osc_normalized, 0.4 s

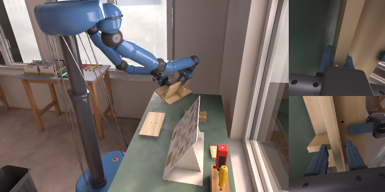R 650 -46 969, -15 46 -87, -25 84 49, 39. L 620 54 884, 25 -84 -48, 14 -46 88, 19. Base. Camera -265 -1304 1648, 38 81 -46, 89 -45 -6

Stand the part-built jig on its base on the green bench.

[-0.003, 0.013, -0.024, 0.000, 0.000, 0.000, 0.17, 0.000, 0.000, 0.000, 0.000, 0.000, 0.000, 1.00, 0.000, 0.000, 0.000]
